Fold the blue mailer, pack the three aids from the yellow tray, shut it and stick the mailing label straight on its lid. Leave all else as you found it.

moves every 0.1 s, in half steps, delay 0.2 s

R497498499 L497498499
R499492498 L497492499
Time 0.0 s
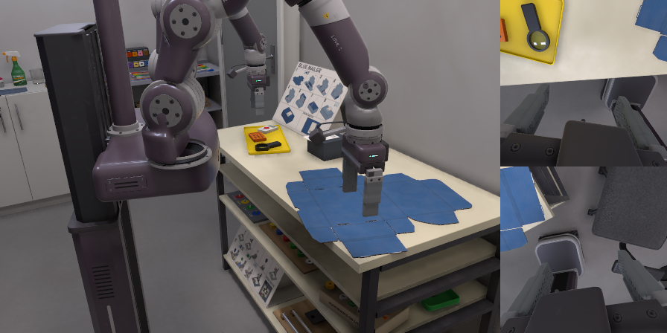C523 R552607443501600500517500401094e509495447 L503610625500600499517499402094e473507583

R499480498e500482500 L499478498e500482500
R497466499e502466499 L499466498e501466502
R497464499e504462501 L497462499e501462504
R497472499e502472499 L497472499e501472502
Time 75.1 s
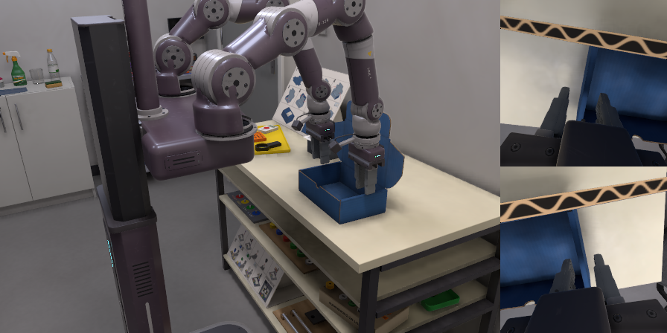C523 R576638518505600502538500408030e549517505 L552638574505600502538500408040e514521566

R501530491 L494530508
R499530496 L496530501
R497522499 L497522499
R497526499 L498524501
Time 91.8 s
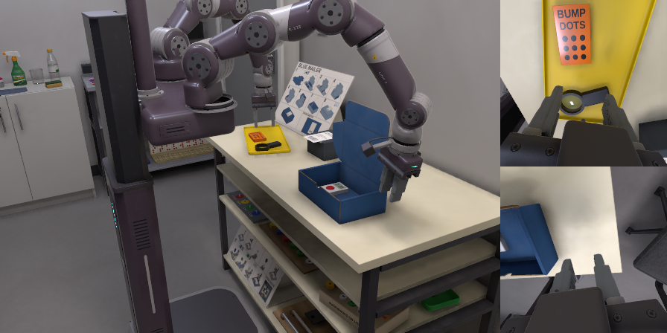C523 R583628490492598519537521409030e544520493 L509641677501600499600499508058e484523652

L480502541502482499500
L491500516
hold
hold
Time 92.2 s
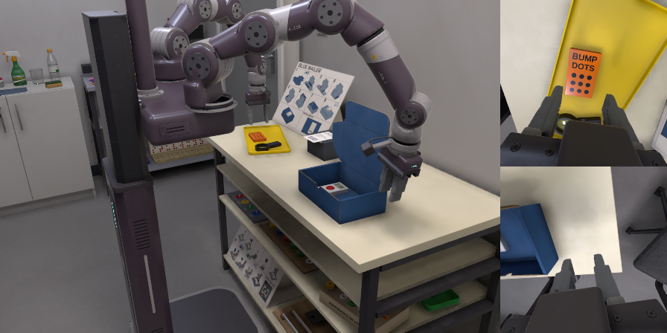C523 R583628490492598519537521409030e544520493 L504642690501600500597500526058e479527660

L494524506500500500511
L488550513
L488560513
L493554509
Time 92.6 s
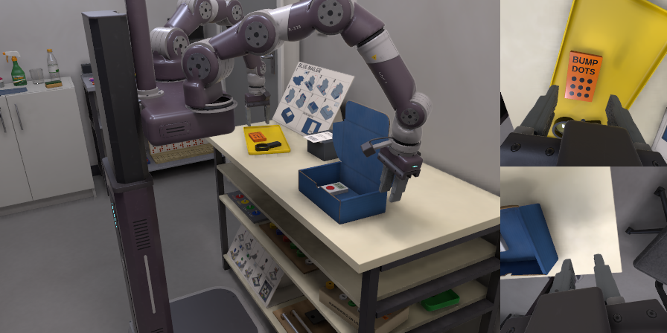C523 R583628490492598519537521409030e544520493 L503645691500600500597500526069e479529661

L495548504
L497540499
L497522499
hold
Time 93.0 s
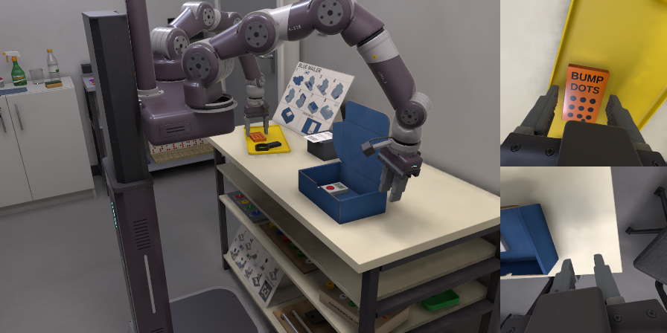C523 R583628490492598519537521409030e544520493 L502657693500600500597500526069e479540663

hold
hold
L500500500500500500497
hold
L497498499500500500497
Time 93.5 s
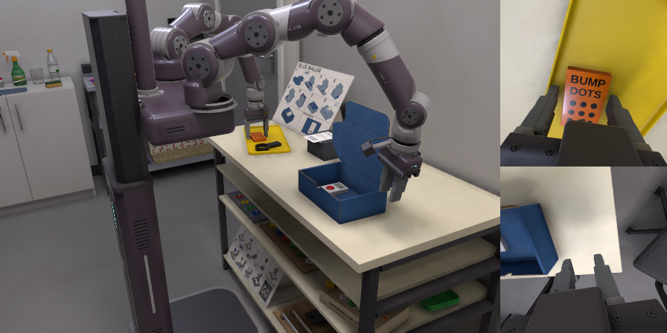C523 R583628490492598519537521409030e544520493 L502659693500600500597500526069e479542664

hold
L497498499500500500497
hold
L498498501500500500497
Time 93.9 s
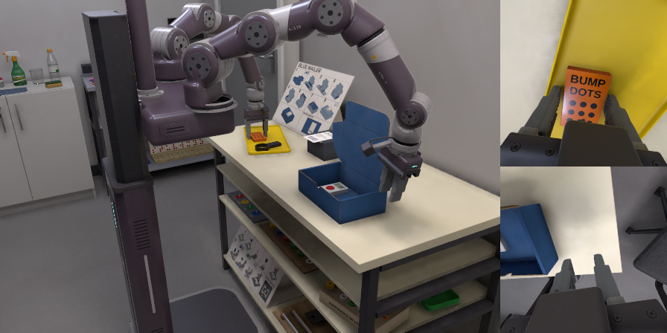C523 R583628490492598519537521409030e544520493 L502659693500600500597500526063e479543663

L498498501
L498498501500500500497
hold
L497500499500500500497
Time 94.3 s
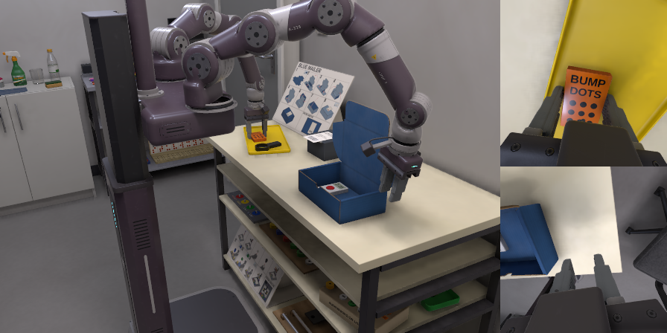C523 R583628490492598519537521409030e544520493 L502659693500600500597500526057e479543663

hold
L497492499
L498480501
L500464500
L500452500
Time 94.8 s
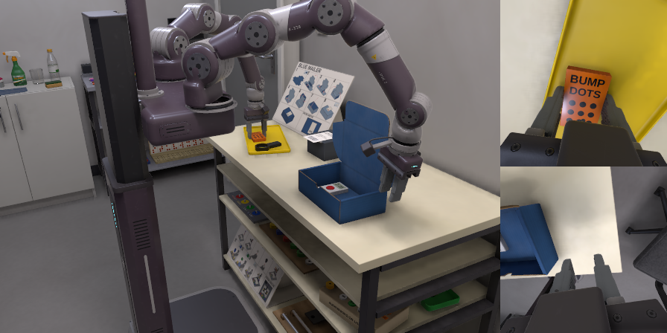C523 R583628490492598519537521409030e544520493 L502658693500600500597500526054e479542663

L497450499
L498458501
L498472501
hold
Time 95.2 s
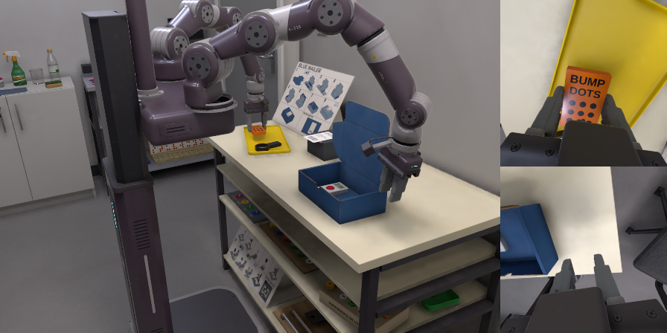C523 R583628490492598519537521409030e544520493 L502650693500600500597500526054e478534662

L498496501
hold
hold
B499497500
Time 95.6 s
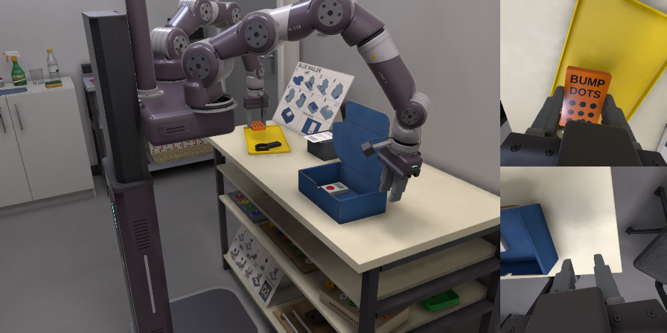C523 R583628490492598519537521409030e544520493 L502646693500600500597500526054e478531662

B497487500
B495473500
B492459501
L502492489 B490448501
B488442501
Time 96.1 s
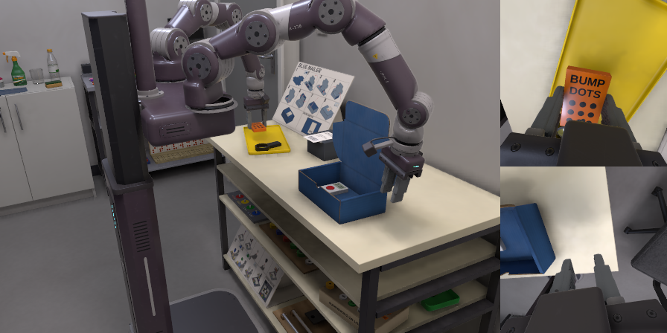C523 R583627486492598519537520409030e545519488 L503647689500600499597500526054e479531657

B488439500
B488441500
B490446501
B492456501
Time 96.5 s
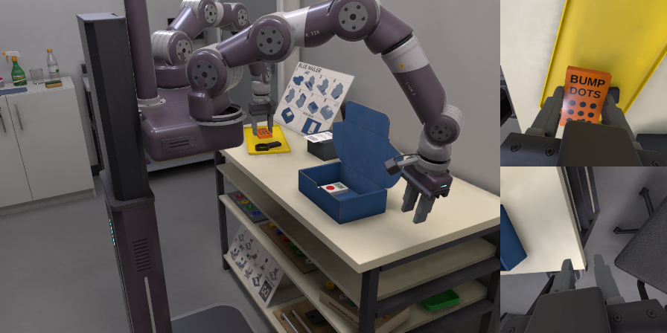C523 R589628462492598519537521409030e551520465 L509646664500600500597500526054e484531634

B494467500
B496481500
hold
hold
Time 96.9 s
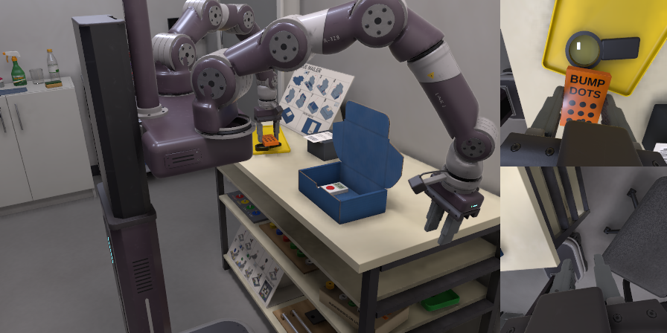C523 R595628442492598520537521410030e556519447 L513646645500600500596500526054e489532615

hold
hold
hold
hold
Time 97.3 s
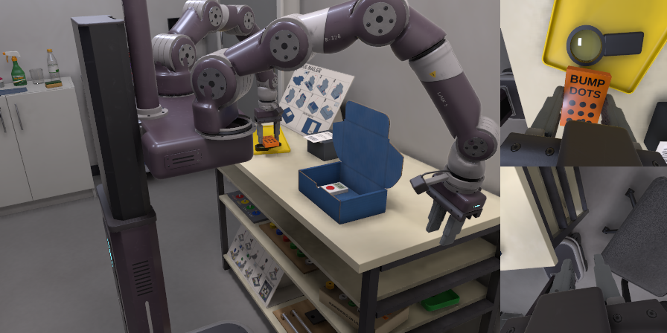C523 R594628442492598519537521409030e556519445 L513647645500600500596500527054e489532613

hold
hold
L508494480500516500500
L519488457500534500500
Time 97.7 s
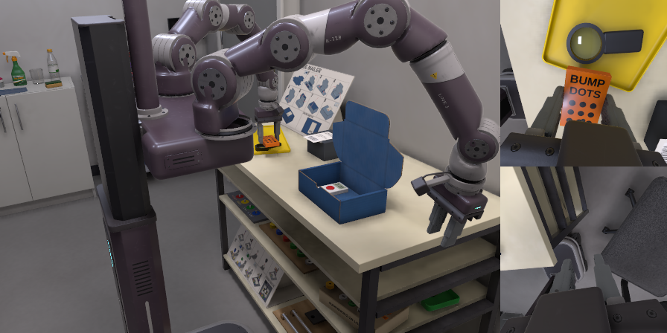C523 R595628441492598519537521410030e556520445 L513646644500600500596500526054e489531613

L530482434500552500500
L536478422500562500500
L538476416500566500500
L538476415498568501500
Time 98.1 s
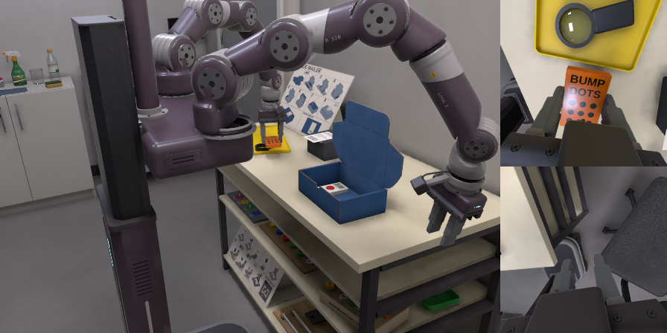C523 R595628442492598519537521409030e556520445 L517644636500600500600500505054e492528609

L538478415498566501500
L538478415498566501500
L538478416497568499500
L538478416497568499500
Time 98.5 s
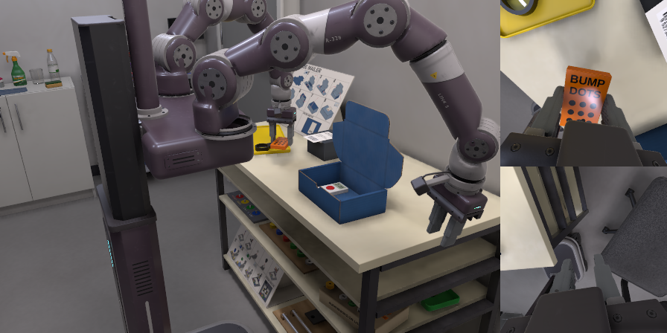C523 R595628441492598519537521410030e556520445 L525640618500600501591501458054e499521597

L542478409498564501500
L546478401498560501500
L549484398497546499500
L550490395499530498500
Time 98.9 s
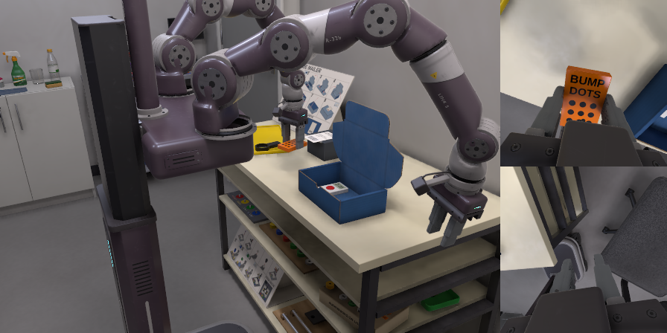C523 R595628441492598519537521409030e556520445 L534635600500600501560501420054e504517585

L551494393500516500500
L551498393
L552498395497500499500
L553500392
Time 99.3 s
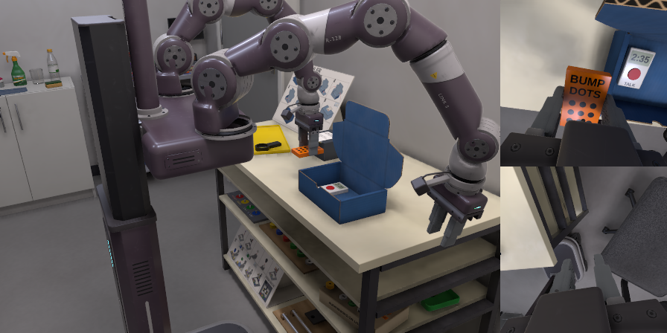C523 R595628441492598519537521410030e556520445 L544633578500600501538501408054e510516570

L553498392
L553498392
L553498392
L551504399
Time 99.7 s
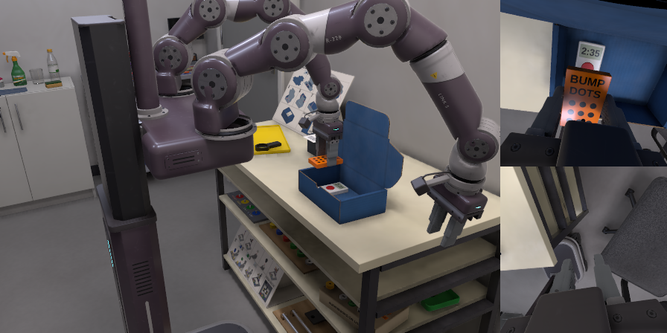C523 R595628441492598519537521410030e556519445 L555633555499600501538501407054e514519555

L547530418
L540558446
L530578477
L521586499
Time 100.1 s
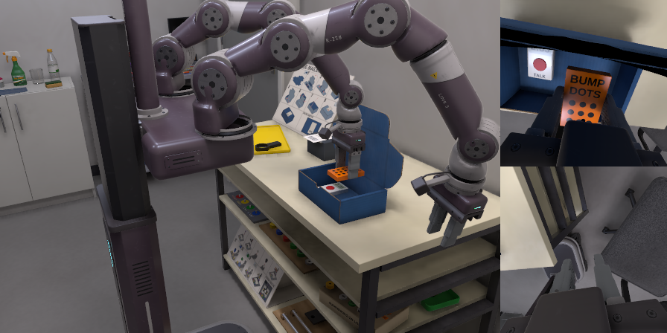C523 R595628441492598519537521410030e556519445 L566635535499600501538501407054e518528543

L511576507
L504560505
L503542503
L499532503
